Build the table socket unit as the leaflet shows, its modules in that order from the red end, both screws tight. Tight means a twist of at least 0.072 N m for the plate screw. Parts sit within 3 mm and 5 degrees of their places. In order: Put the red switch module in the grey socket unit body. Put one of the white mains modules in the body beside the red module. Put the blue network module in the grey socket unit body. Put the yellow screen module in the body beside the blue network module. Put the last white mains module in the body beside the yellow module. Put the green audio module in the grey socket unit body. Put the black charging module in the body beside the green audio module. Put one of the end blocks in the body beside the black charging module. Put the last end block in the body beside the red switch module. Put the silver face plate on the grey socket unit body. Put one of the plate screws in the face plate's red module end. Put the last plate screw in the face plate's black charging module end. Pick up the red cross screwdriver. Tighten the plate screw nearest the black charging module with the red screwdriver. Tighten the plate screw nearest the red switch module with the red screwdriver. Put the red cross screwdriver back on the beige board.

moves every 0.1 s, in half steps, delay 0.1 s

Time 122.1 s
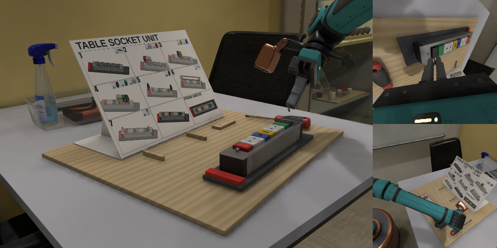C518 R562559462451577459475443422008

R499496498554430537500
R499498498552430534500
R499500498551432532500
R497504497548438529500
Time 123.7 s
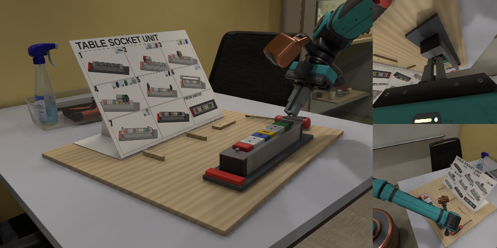C518 R562564462449580468554500416008

R501506498
R501504498
R501502498
R499500498
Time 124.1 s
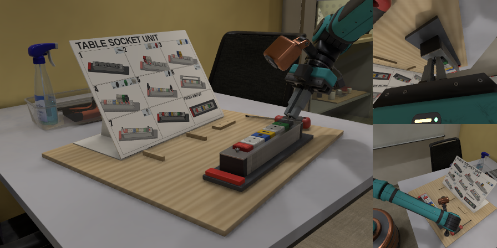C518 R562565462449580468554500416008

hold
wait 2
R499500498
R499502498
hold
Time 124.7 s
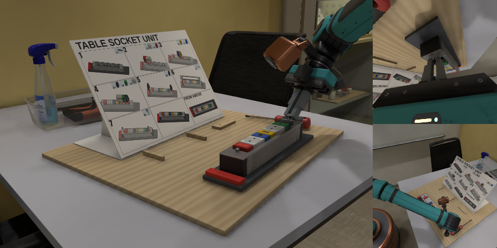C518 R562566462449580468554500416008

R500500500
R500500500
hold
hold
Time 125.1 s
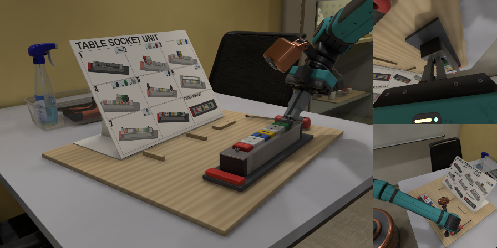C518 R562566462449580468554500416008

hold
R499498498
R499500498500500500515
R499500498500500500507
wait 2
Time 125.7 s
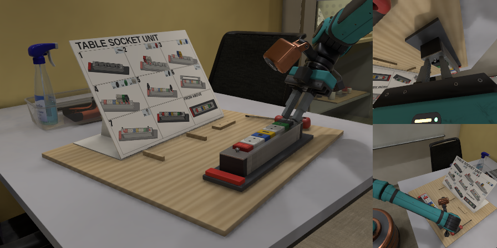C518 R562567462449580467554500416015

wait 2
R500476500501504498500
R505458506500510494513
R513456519500528485500
R523474530500546479523
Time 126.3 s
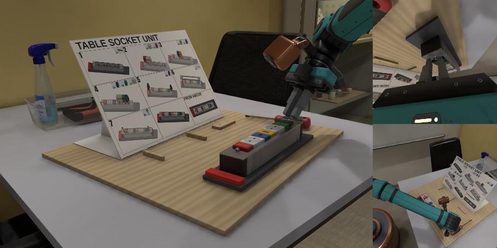C518 R562564462449580469552499414015

R528492540500558477500
R531498543502564478507
R533500545504566480500
R531500545505568485503
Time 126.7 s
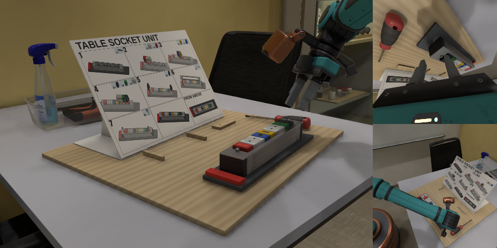C518 R567561469453586484522494403045

R531500545503568488500
R531502545505568491500
R533500545506568493500
R533500545509568497500
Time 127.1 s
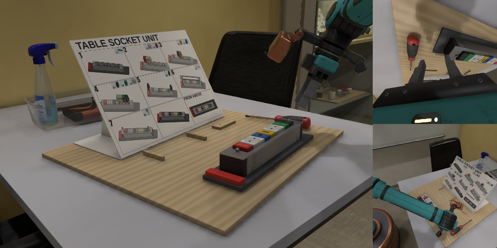C518 R572562477457590504481495402048

R531508545510568501500
R525522543510562503500
R511538533507542504500
R500544521504522501500
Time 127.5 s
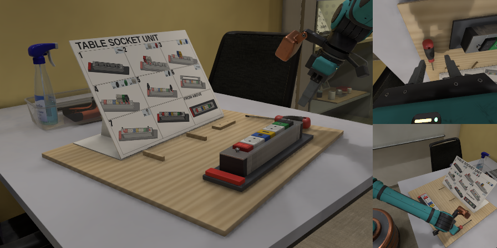C518 R578563485463590524443499418048

R496534507
hold
R499500498
hold
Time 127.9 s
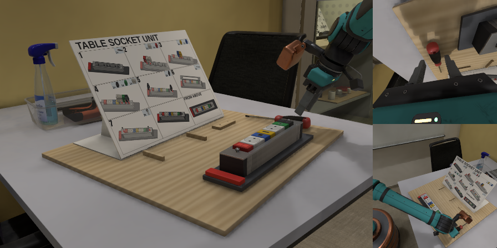C518 R578570488465589529435499424048

hold
R493510502
R488524507
R485538510
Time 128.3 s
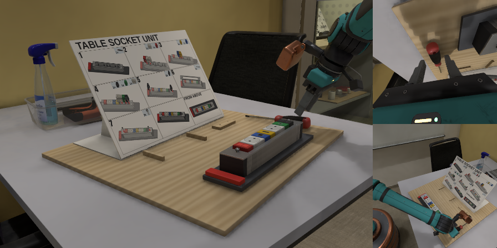C518 R577571489465589529435500424048

R485542510502498501500
R488538505
R493532502
R496518499
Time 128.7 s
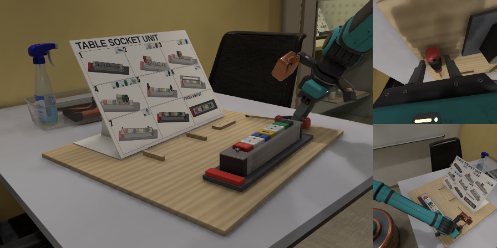C518 R575578491465589529436500423048

hold
hold
R501496498500500500460
R501498498500500500460
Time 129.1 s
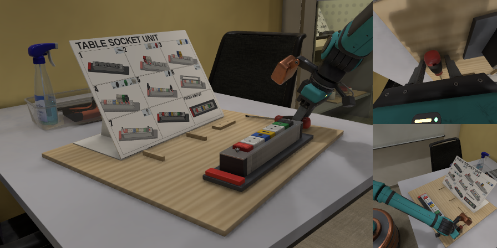C518 R575580491465589529436500423047

R501498498500500500463
hold
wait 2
R499474498
R499446498
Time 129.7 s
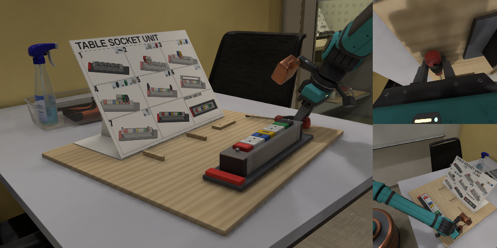C518 R575580491464589529436500423033

R499414498
R502398492
R507396475497500497500
R517402451494500492500
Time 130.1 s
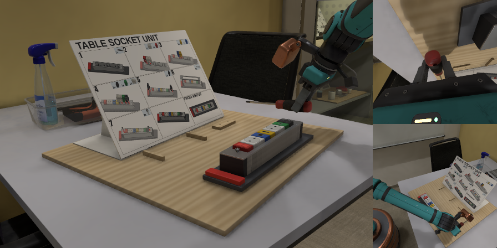C518 R575566490465589529436500423033

R526422418489500486500
R536444394487500481500
R542462379483500480500
R544470373481500480500
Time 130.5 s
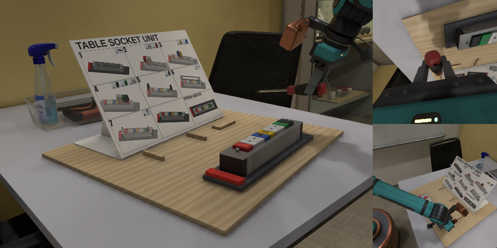C518 R580554478471593524436500423033

R544472371482500478500
R545472369482500478500
R545472369482500478500
R546474372481500480500
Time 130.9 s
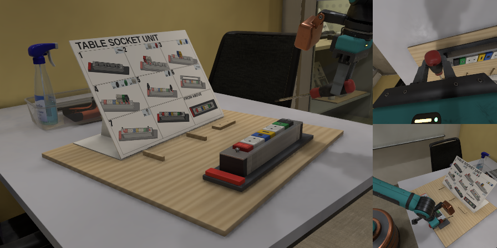C518 R588549456484598514436500423032

R544480373481500480500
R539492382481500480500
R522524419486500483500
R503552463
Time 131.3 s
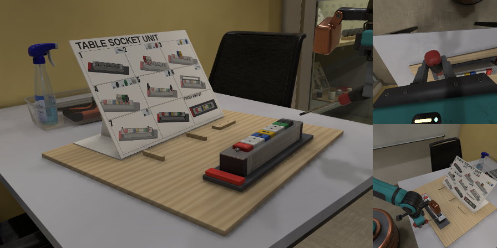C518 R596546432497600502436500423032

R485554502
R474528517
R467486526
R463456527
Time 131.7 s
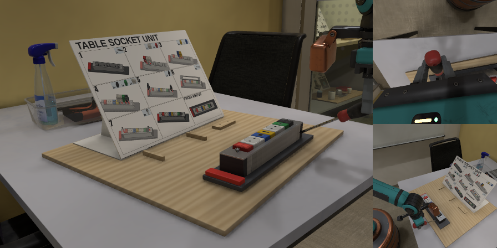C518 R594554432500600500436500423032

R457442533
R449440537503498505500
R449444539
R448448541
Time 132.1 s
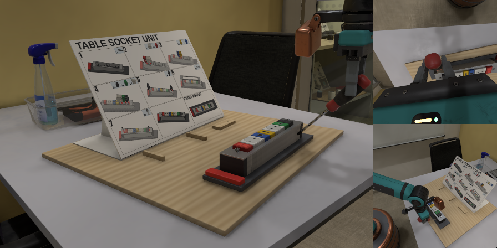C518 R587545438501600499436500423032

R445454544
R443460546
R440468547
R441474545
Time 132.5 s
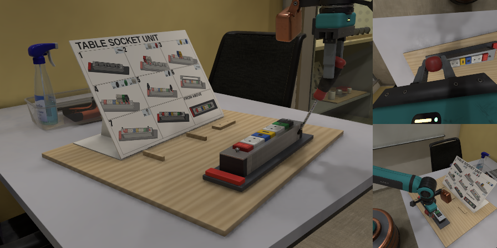C518 R577537446501600499436500423032

R446482540
R454486534
R462490530
R468494524
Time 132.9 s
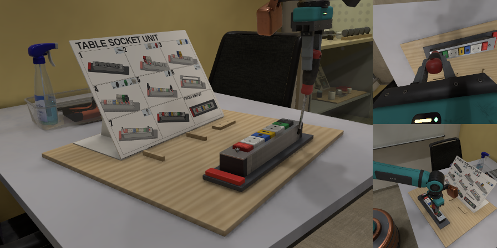C518 R568534453502600498436500423032

R479496515
R490494505503496503500
R501484496503482505500
R510472488505460506500
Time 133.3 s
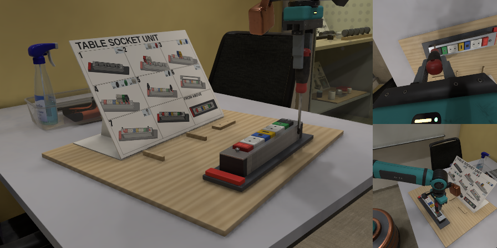C518 R565534455502600498437500422031

R512458489503426505500
R508452494502398501500
R503460511500380500500
R499472525500378500500
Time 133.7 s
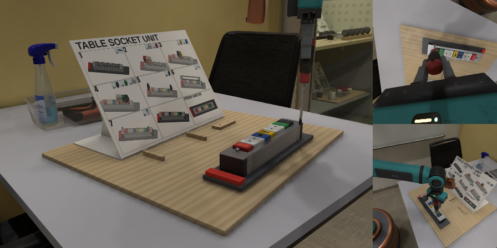C518 R566527454500600500480500402031

R501486534500388500500
R501494534500408500500
R502498521500442500500
hold
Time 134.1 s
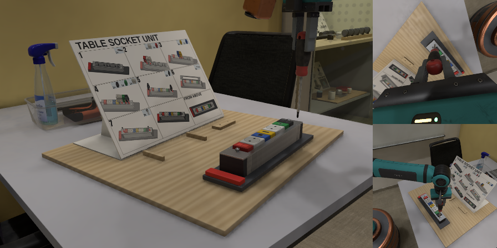C518 R566525460499600500539500408031

hold
R499496498501500498500
hold
hold
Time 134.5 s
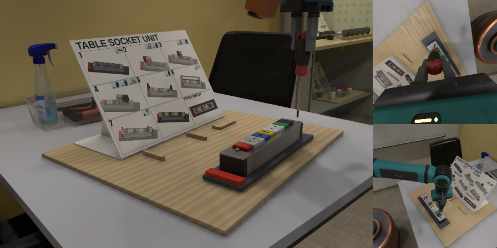C518 R567525461500600500549500413031

R486498498500498500500
R473498500
R468502501
R475506499
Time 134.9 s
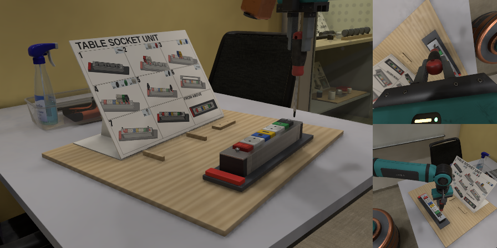C518 R565525461500600500550500413031

R484512497
R491512495
R497508497
R499506498
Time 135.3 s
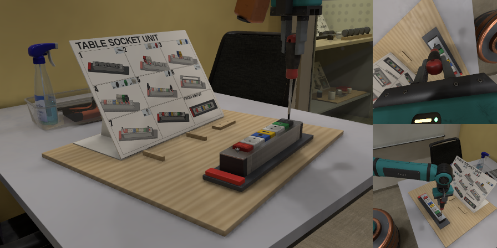C518 R561527461500600500550500414031

hold
hold
R501504498499546502500
R501504498499592502500
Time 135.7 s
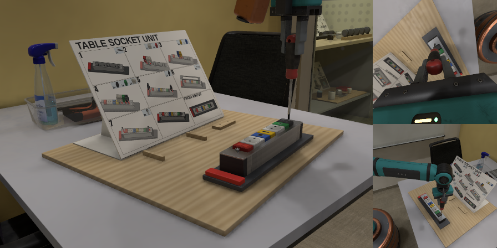C518 R561527461500600500549500413031

R501504498499626502500
R501502498499634502500
R501502498500634500500
R501502498500634500500
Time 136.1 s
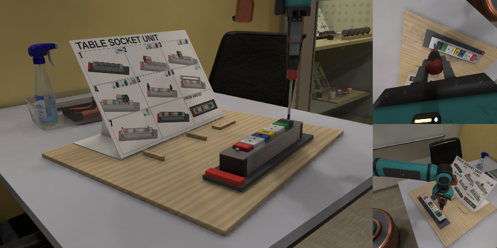C518 R561527461500600500478500402031

R499502498500634500500
R499502498500634500500
R499502498500634500500
R499502498500634500500
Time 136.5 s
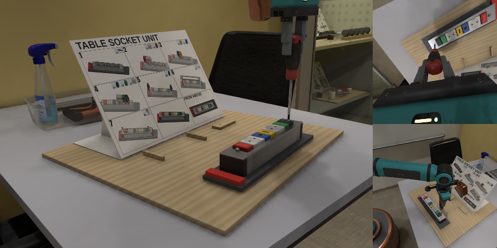C518 R561527461500600500413500450031

R501502498500636500500
R501502498500636500500
R501502498500634500500
R499502498500634500500
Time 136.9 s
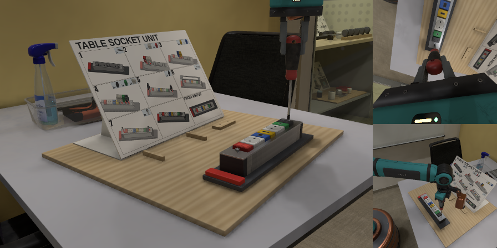C518 R561527461500600500405500530031

R499502498500634500500
R499502498500634500500
R500502500500634500500
R500502500499634502500
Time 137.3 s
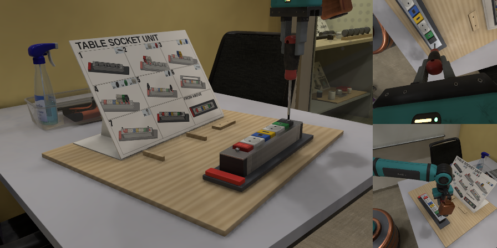C518 R561527461500600501448500586031

R500502500499636502500
R500502500499636502500
R500502500499634502500
R501502498499634502500
